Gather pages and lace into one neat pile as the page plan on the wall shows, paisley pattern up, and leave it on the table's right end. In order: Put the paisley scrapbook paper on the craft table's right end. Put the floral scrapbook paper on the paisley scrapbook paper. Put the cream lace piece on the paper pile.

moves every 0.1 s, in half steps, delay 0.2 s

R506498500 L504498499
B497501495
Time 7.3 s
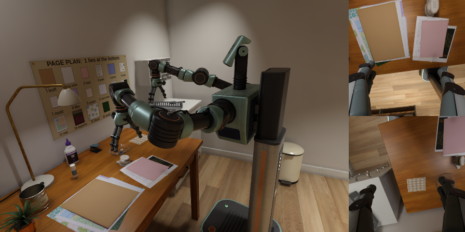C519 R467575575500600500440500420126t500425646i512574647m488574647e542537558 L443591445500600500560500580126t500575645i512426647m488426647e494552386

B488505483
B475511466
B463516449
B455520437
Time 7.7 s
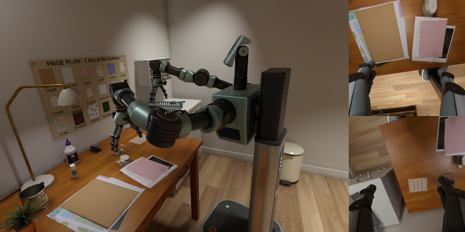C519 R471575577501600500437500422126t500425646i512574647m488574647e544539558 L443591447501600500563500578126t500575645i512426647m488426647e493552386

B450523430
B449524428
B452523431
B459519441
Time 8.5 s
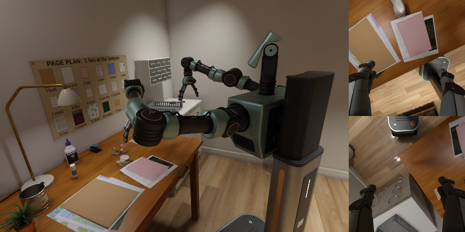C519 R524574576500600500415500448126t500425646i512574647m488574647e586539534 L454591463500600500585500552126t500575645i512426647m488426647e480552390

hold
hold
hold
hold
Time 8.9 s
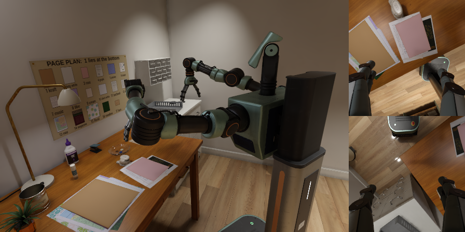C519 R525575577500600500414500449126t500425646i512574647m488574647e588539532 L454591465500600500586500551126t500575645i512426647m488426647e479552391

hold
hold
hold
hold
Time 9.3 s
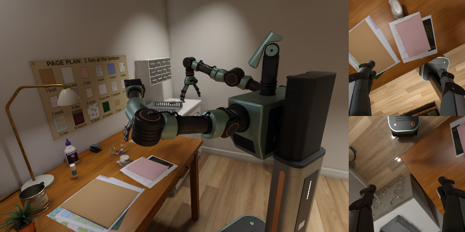C519 R525575576500600500414500449126t500425646i512574647m488574647e588538532 L454591464500600500586500551126t500575645i512426647m488426647e479552391

hold
R505496496 L503494497
R506488498e498492501 L503486497e500486500
R506476498e500476500 L503474497e498478501
R506460498e500464500 L504462499e498466501
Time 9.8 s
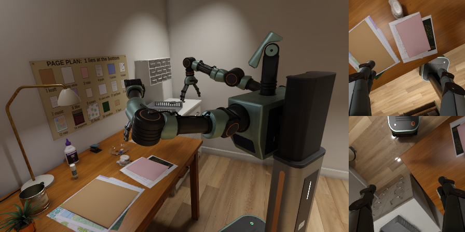C519 R525575576500600500414500449126t500425646i512574647m488574647e588539532 L454591464500600500586500551126t500575645i512426647m488426647e479551391

R505452496e497468503 L503452497e503444500
R506444498e497468505 L503442497e507424499
R506444498e498462504 L503442497e507428499
R507448499e498458501 L504446499e503440500
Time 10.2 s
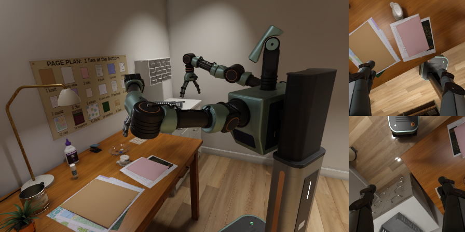C519 R525568576500600500414500449126t500425646i512574647m488574647e588532532 L454583464500600500586500551126t500575645i512426647m488426647e479544391

R506450498e500456500 L504450499e501448502
R505452496e500454500 L503452497e500452500
R505452496e500454500 L503452497e501450502
R506454498e500454500 L503454497e500454500
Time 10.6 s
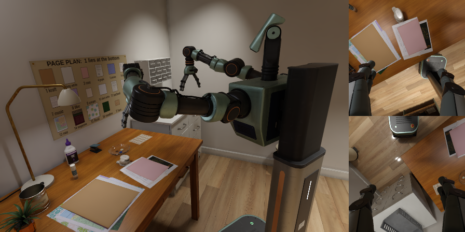C519 R526556576500600500414500449126t500425646i512574647m488574647e588523533 L454572464500600500586500551126t500575645i512426647m488426647e480531391

R506452498e500452500 L503450497e500450500
R506450498e500454500 L504448499e501448502
R506450498e500454500 L504448499e503446500
R506452498e500454500 L503452497e500450500
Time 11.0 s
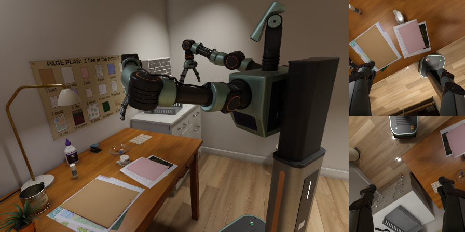C519 R525547576500600500414500449126t500425646i512574647m488574647e588513533 L454562464500600500586500551126t500575645i512426647m488426647e480522391

R506456498e500452500 L503456497e498460501
R506464498e502446496 L503464497e491480502
R506474498e502456496 L504474499e494490502
Re502478499 L505486496e497494503
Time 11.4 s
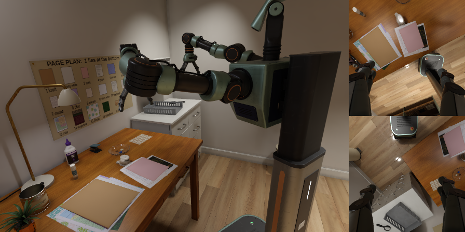C519 R525537576500600500414500449126t500425646i512574647m488574647e588503533 L454553464500600500586500551126t500575645i512426647m488426647e480512391

R506496498 L505494496e500494500
hold
hold
hold
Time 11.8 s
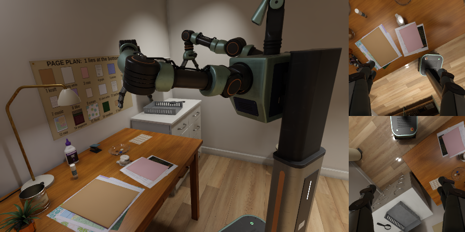C519 R525534576500600500414500449126t500425646i512574647m488574647e588497532 L454550464500600500586500551126t500575645i512426647m488426647e479511391

hold
L504500499
L508506506503498497500
L514514517506494495500
L519524526511490491500
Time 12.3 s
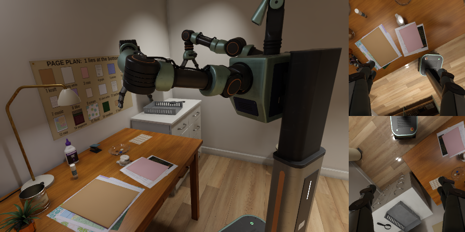C519 R525534576500600500414500449126t500425646i512574647m488574647e588497532 L454550464500600500586500551126t500575645i512426647m488426647e479511391

L527534535512486487500
L535542544516480481500
L544548552517476477500
L552550558519472473500e491530508
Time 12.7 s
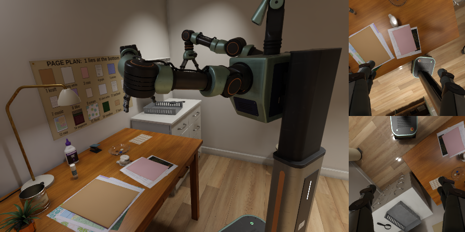C519 R525534576500600500414500449126t500425646i512574647m488574647e588497532 L458556471508599508581489558126t500575645i512426647m488426647e478514392

L560554564520466465500e494528508
L564552566519460460500e497534505
L571550568518454453500e495546504
Re497512503 L574546568516448447500e497552503
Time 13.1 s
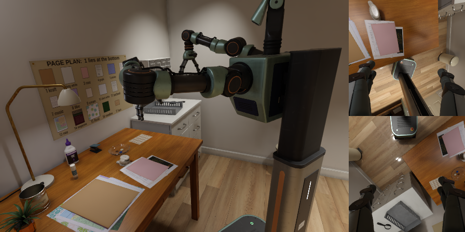C519 R525534576500600500414500449126t500425646i512574647m488574647e589496532 L469567484526594524561465571126t500575645i512426647m488426647e476519394

L574540566512442440500e500556500
L573536564508438433500e503558497
L567530561506434427500
L559526557501432421500
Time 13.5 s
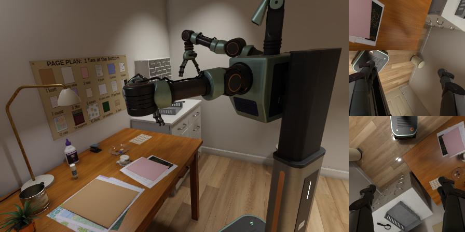C519 R525534576500600500414500449126t500425646i512574647m488574647e588497532 L484576499546576547513443581126t500575645i512426647m488426647e476529394

L547522549497428416500
L535522541491426413500
L519526531486428409500
L507530523486428407500
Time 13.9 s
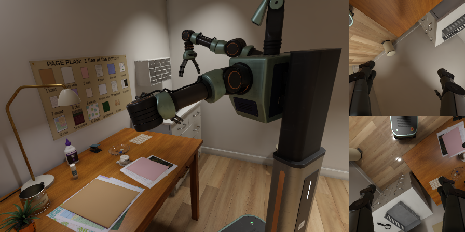C519 R525534576500600500414500449126t500425646i512574647m488574647e588498532 L495581512552547572443457570126t500575645i512426647m488426647e478541392

L493536514483428406500
L484544500482428405500
L478550490483428409500
L474560475483430412500
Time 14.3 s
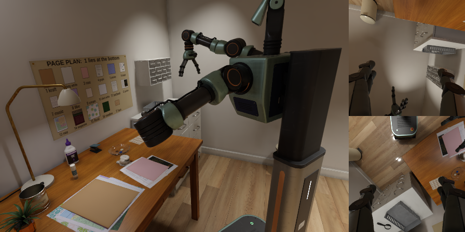C519 R525534576500600500414500449126t500425646i512574647m488574647e588498532 L495588517533526590406516530126t500575645i512426647m488426647e484552388

L473566465484432416500
L474568457485436424500
L478568450484440429500
L482568442487442435500
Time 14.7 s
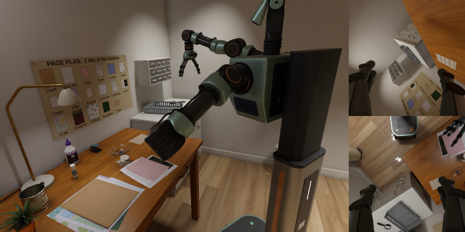C519 R525534576500600500414500449126t500425646i512574647m488574647e588498532 L488601512502526597432571482126t500575645i512426647m488426647e493559381

L488564439488446442500
L493558440491450450500
L496552443492456457500
L500546448491462465500
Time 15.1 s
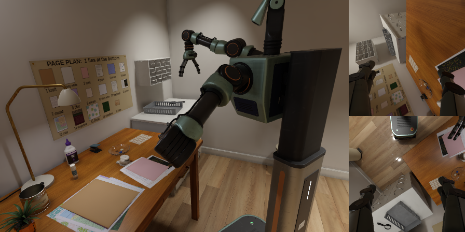C519 R525534576500600500414500449126t500425646i512574647m488574647e588498532 L484616500478540589482588456126t500575645i512426647m488426647e500562375

L502536456492470472500
L503526466495476478500
L503516476497484487500
L504506489498494494500
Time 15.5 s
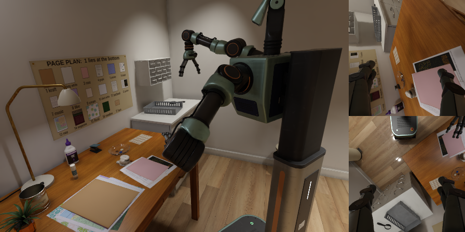C519 R526534576500600500414500449126t500425646i512574647m488574647e588498532 L483626490467550580515586452126t500575645i512426647m488426647e506563371

L502500496499498498500
hold
hold
hold
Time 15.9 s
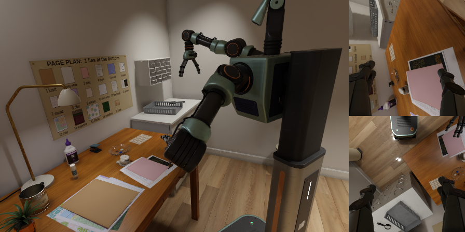C519 R526534576500600500414500449126t500425646i512574647m488574647e588498532 L483628488465553577522585452126t500575645i512426647m488426647e507563371

hold
hold
L504494499
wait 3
R508498503 L494498492496496495500
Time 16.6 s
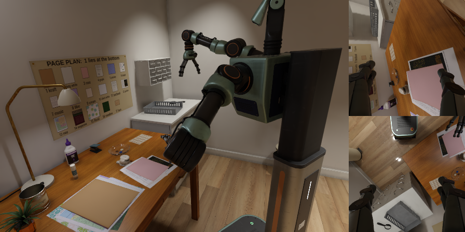C519 R525534576500600500414500449126t500425646i512574647m488574647e588498532 L483627488465553577522585452126t500575645i512426647m488426647e507563371

R512496511498502501500e499526514 L482500489489490491500
R518496521500506503500e503526521 L464502494482484481500e439462531
R526496530500508503500 L450504500474476475500e433466541
R534492540500510503500 L438506498468472469500e432470550
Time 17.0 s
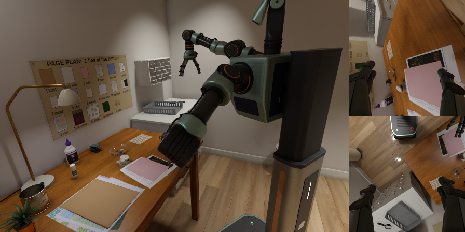C519 R526533578500600499414499450126t500425646i512574647m488574647e588500534 L481628487465558573528581449126t500575645i512426647m488426647e503560372

R536490543498510504500e519498523 L433506492466470466500e452490546
R544488549500512506500e522504529 L424506478465468465500e463492542
R552492555500514506500 L414508460462466464500
R559490560500516506500 L405510441465468465500
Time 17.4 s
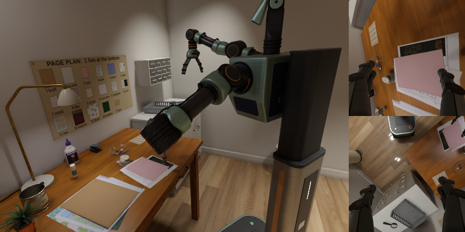C519 R532532586497600499410497456126t500425646i512574647m488574647e591500538 L467630486468580551555559441126t500575645i512426647m488426647e490554381

R566488565500516506500 L397510422469470466500
R570490567501518507500 L395510408474474472500
R574490566501518507500 L399512400479480478500
R576494561500518506500 L412514394483484483500
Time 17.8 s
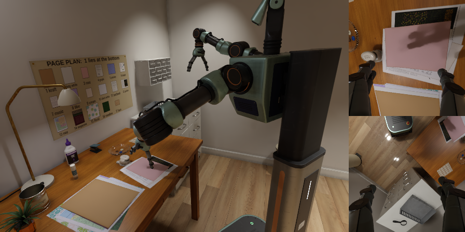C519 R543530600493600499406493466126t500425646i512574647m488574647e597501545 L446633472481595523578529445126t500575645i512426647m488426647e484551387

R579492562500518506500 L420514384483484486500
R579494556500518506500 L433518375483486486500
R577494550500516506500 L444522372486486486500
R572496544500514506500 L458534386488488489500
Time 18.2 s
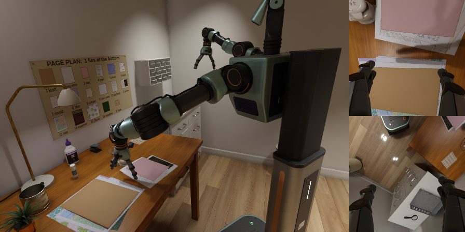C519 R558529614488599500403489479126t500425646i512574647m488574647e606502552 L427637450492599509587512452126t500575645i512426647m488426647e481547389

R566496541501514504500 L470548402489492493500
R557498533501512504500 L483556433493496495500
R550500525501510502500 L488554458496498498500
R540500519501508502500 L493546477
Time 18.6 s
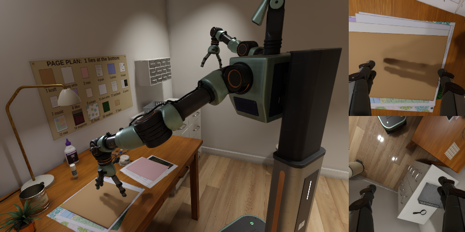C519 R571528623485599501402485489126t500425646i512574647m488574647e614501557 L419645427499600501591501458126t500575645i512426647m488426647e483554390

R529500512500506500500 L497530487
R517498504 L500514494
Re503502500
Re498516504
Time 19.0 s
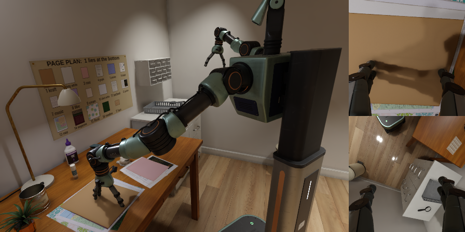C519 R578528628484599502401484494126t500425646i512574647m488574647e618501559 L417653423500600501591500459126t500576645i512426647m488426647e486564395

R498500494500500500500e498510501 L500510497
Re502500499
hold
Lt500498501i500501500m500501500
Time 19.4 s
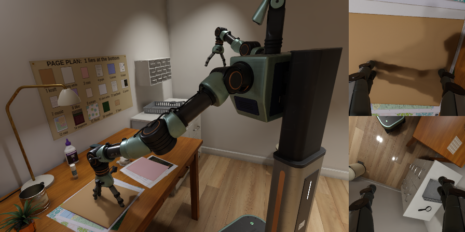C519 R579528628484599502401484494126t500425646i512574647m488574647e618502560 L417653423500600500591500459126t500576645i512427647m488427647e486564396

L502506496t500490501i500509500m500509500
L502502493t500487500i500512500m500512500
L503500495i500513500m500513500
L503500497t500487501i500513501m500513501
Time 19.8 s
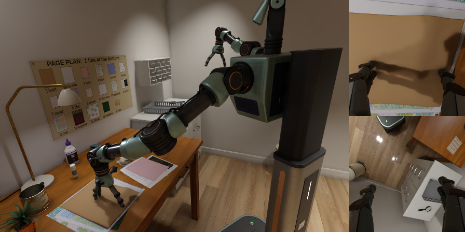C519 R579528628484599502401484494126t500425646i512574647m488574647e618502560 L417653423500600500591500459126t500574645i512429646m488429646e486564396

Lt500490501i500514501m500514501
Lt500491501i500514501m500514501
R503500497 Lt500492500i500513500m500513500
L504500499t500492500i500512500m500512500
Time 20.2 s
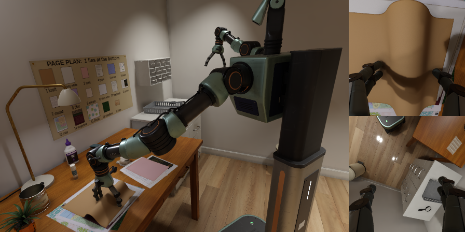C519 R578528627484599502401484494126t500425646i512574647m488574647e618501559 L417653423500600500591500459102t500562645i512443646m488442646e486564395

L504498499t500492500i500513500m500513500
L504496499t500491500i500513500m500513500
L504490499t500491500i500513500m500513500
L504484499t500491500i500512500m500512500
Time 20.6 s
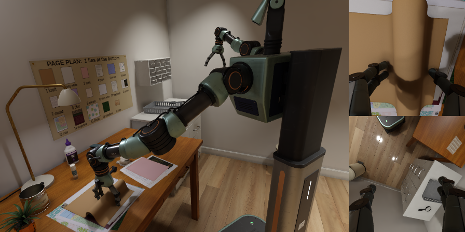C519 R578528628484599502401484494126t500425646i512574647m488574647e618501559 L417652423500600500591501458082t500554645i512455646m488455646e486563395

L503476500t500491500i500506500m500510500
L503472500t500491500i500505500m500505500
L498462501t500488500i500504500m500504500
L491452505t500488500
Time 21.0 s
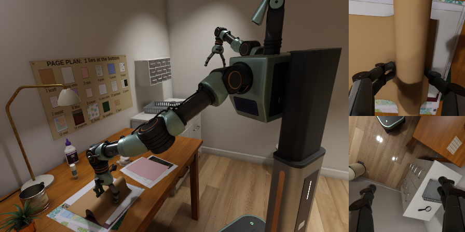C519 R578528628484599502401484494126t500425646i512574647m488574647e618501559 L417650423500600500591500459058t500543645i512467646m488468646e485561393

L482432510t500498500i500503500m500504500
L476416515t500499500i500504500m500505500
L472402516i500505500m500506500
L469398516t500498500
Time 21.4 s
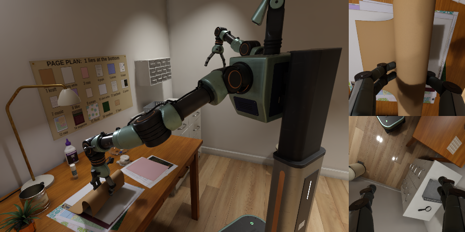C519 R578528628484599502401484494126t500425646i512574647m488574647e618501559 L414639424500600500591500459045t500534645i512471646m488472646e483554392

L472402516t500498500i500503500
L473410515t500497500i500503500m500503500
L479424513
L484436509
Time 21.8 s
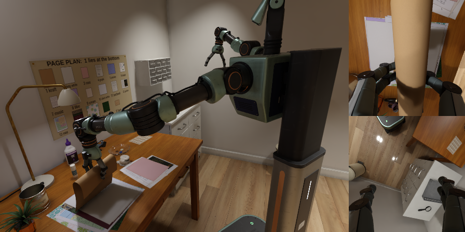C519 R578528628484599502401484494126t500425646i512574647m488574647e618501559 L407619428500600500591500459039t500532645i512475646m488477646e478545394

L490454506i500501500
L495468504i500501500m500501500
L500482500
hold
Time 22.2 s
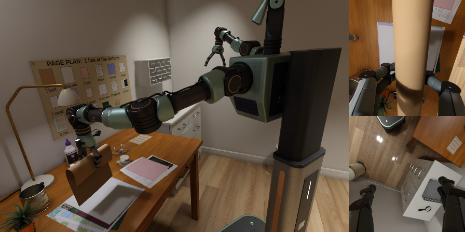C519 R578528628484599502401484494126t500425646i512574647m488574647e618501559 L403608430500600500591500459036t500531645i512477646m488479646e477545397

hold
L504498499
hold
hold
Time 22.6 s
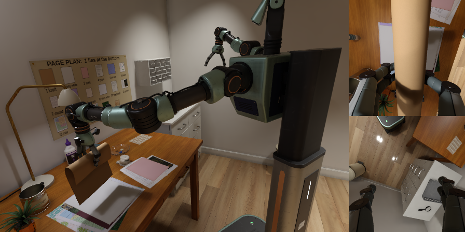C519 R578528628484599502401484494126t500425646i512574647m488574647e618501559 L403606430500600500591500459035t500531645i512478646m488479646e476545398

hold
L512498514
L522498532
L534498555501500502500
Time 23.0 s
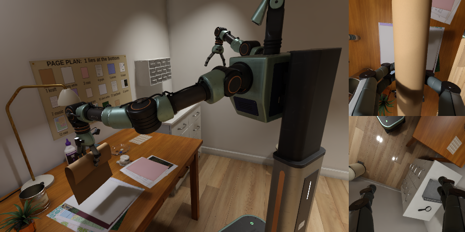C519 R578528628484599502401484494126t500425646i512574647m488574647e618501559 L403606431500600500591500459035t500531645i512478646m488479646e476545398

L544498576501500504500
L552500592502500506500
L556502597
L557500598503502503500
